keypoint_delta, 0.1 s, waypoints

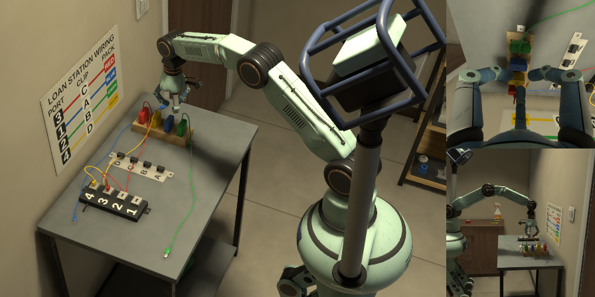R -100 1285 1485, 0 100 -1, -72 0 -70, 27, tips 0 -21 132, 18 11 133, -19 11 132. Base. Camera 1435, 4 70 71, 100 -5 0

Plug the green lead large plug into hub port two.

R503494499501500505494500499t500499501i500500500m499501500 B500500500
